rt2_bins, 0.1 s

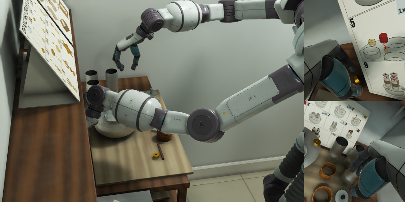R 782 -269 206, -1 0 -100, 100 6 -1, 32, tips 21 31 153, 34 84 155, 9 84 154. L 906 194 42, -2 1 -100, -60 -80 0, 23, tips 21 -28 153, 22 -88 155, 9 -55 93. Base. Camera 452 1608 1174, 10 -85 -52, -99 -12 1

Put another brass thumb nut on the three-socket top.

0 128 128 128 128 128 128 186 128 128 128 128 128 128 128 128 128 128 128 123 128 128 129 205 128 128 128 128 128 128 128 128 128 128 128 128
